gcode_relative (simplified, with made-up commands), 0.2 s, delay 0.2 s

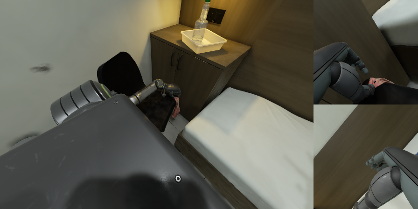R 669 -519 761, 65 76 -1, 75 -65 13, 114, tips 18 -13 147, 25 124 148, 5 125 149, -15 125 145, -33 123 122. L 676 435 470, 28 -15 -95, -84 44 -32, 16, tips 18 -32 148, 18 -79 149, 7 -52 88, -12 -48 79, -25 -47 71. Camera 102 55 1202, 40 46 -79, 76 -66 0

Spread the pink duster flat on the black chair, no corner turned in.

T2 G91 G1 X-4.7 Y10.9 Z-0.3 A0.2 B-0.1 C2.7 S22.5
T2 M100 (thumb) -0.4 -1.1 1.0
